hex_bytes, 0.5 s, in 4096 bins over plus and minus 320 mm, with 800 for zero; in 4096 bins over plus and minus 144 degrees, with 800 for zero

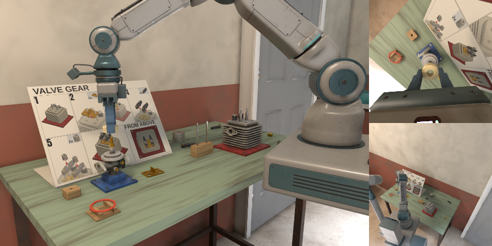R -199 173 751, 1 100 0, -17 0 99, 40. Base. Camera 336, 0 21 98, 100 0 0

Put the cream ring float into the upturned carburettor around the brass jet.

8087EF821800800800AF8800800800
